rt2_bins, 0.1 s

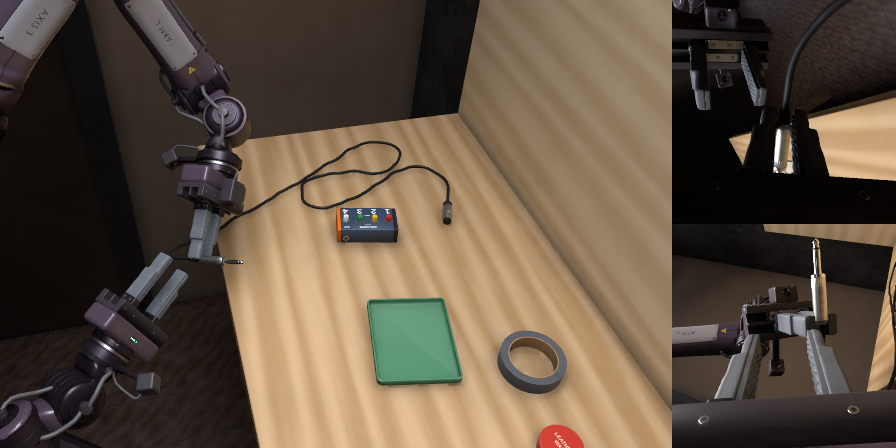R 354 249 149, 19 92 34, 26 28 -92, 36. L 368 307 137, 17 -80 -57, 22 59 -77, 12. Camera 781 -272 849, -24 69 -68, 93 36 4

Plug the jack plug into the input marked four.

0 132 128 125 132 131 126 172 128 124 130 122 128 133 254
